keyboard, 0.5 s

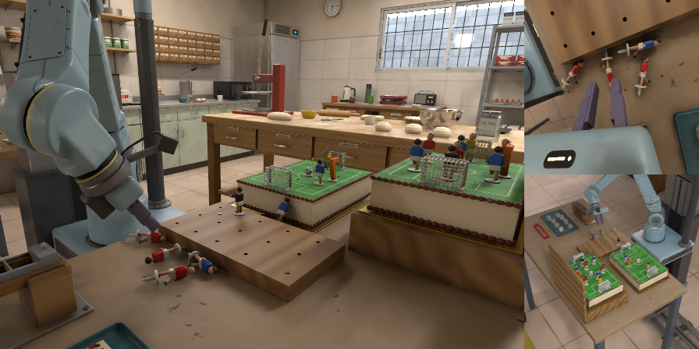R -167 208 474, 42 83 36, 66 0 -75, 19. Base. Camera 286, 0 27 96, 100 -1 0

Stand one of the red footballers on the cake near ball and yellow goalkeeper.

> a2 f11 s1
